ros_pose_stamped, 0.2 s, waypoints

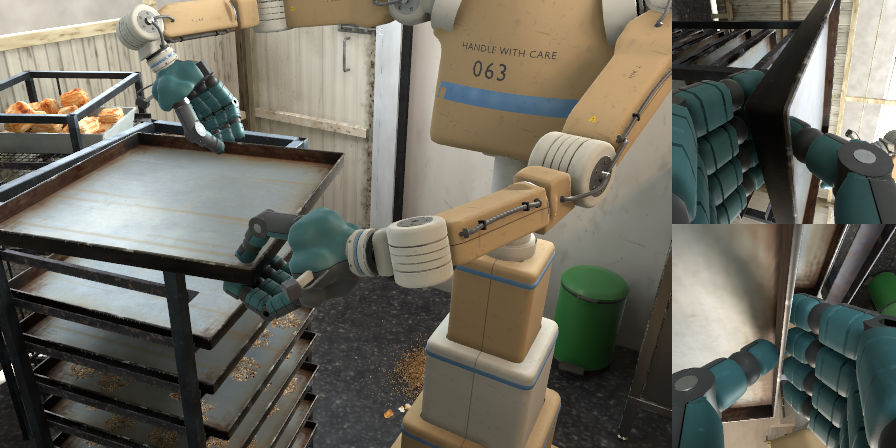R 309 -563 1185, -26 45 -85, -94 -33 11, 4, tips 0 -19 179, 43 11 182, 14 11 182, -14 11 182, -43 11 182. L 647 -200 1168, 4 -95 -30, 1 -30 96, 3, tips 0 5 177, 43 -24 183, 14 -24 183, -14 -24 183, -43 -24 183. Camera 1223 301 1594, -76 -47 -44, -53 85 0
right_pose: {position: {x: 0.3092, y: -0.5632, z: 1.1850}, orientation: {x: -0.777, y: 0.569, z: 0.247, w: 0.109}}
right_gripper: {position: 0.0041}
right_thumb: {thumb_x: 0.0000, thumb_y: -0.0190, thumb_z: 0.1793}
right_index: {index_x: 0.0427, index_y: 0.0109, index_z: 0.1825}
right_middle: {middle_x: 0.0142, middle_y: 0.0109, middle_z: 0.1825}
right_ring: {ring_x: -0.0142, ring_y: 0.0109, ring_z: 0.1825}
right_little: {little_x: -0.0427, little_y: 0.0109, little_z: 0.1825}
left_pose: {position: {x: 0.6472, y: -0.1997, z: 1.1685}, orientation: {x: 0.805, y: 0.018, z: 0.015, w: 0.593}}
left_gripper: {position: 0.0025}
left_thumb: {thumb_x: 0.0000, thumb_y: 0.0045, thumb_z: 0.1772}
left_index: {index_x: 0.0427, index_y: -0.0238, index_z: 0.1828}
left_middle: {middle_x: 0.0142, middle_y: -0.0238, middle_z: 0.1828}
left_ring: {ring_x: -0.0142, ring_y: -0.0238, ring_z: 0.1828}
left_little: {little_x: -0.0427, little_y: -0.0238, little_z: 0.1828}

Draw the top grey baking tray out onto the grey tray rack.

right_pose: {position: {x: 0.3167, y: -0.5919, z: 1.1844}, orientation: {x: -0.786, y: 0.577, z: 0.209, w: 0.069}}
right_gripper: {position: 0.0257}
right_thumb: {thumb_x: 0.0000, thumb_y: -0.0330, thumb_z: 0.1803}
right_index: {index_x: 0.0427, index_y: 0.0249, index_z: 0.1835}
right_middle: {middle_x: 0.0142, middle_y: 0.0249, middle_z: 0.1835}
right_ring: {ring_x: -0.0142, ring_y: 0.0259, ring_z: 0.1835}
right_little: {little_x: -0.0427, little_y: 0.0249, little_z: 0.1835}
left_pose: {position: {x: 0.6477, y: -0.1993, z: 1.1677}, orientation: {x: 0.808, y: 0.019, z: 0.015, w: 0.589}}
left_gripper: {position: 0.0274}
left_thumb: {thumb_x: 0.0000, thumb_y: 0.0265, thumb_z: 0.1792}
left_index: {index_x: 0.0427, index_y: -0.0348, index_z: 0.1828}
left_middle: {middle_x: 0.0142, middle_y: -0.0348, middle_z: 0.1828}
left_ring: {ring_x: -0.0142, ring_y: -0.0348, ring_z: 0.1828}
left_little: {little_x: -0.0427, little_y: -0.0348, little_z: 0.1828}
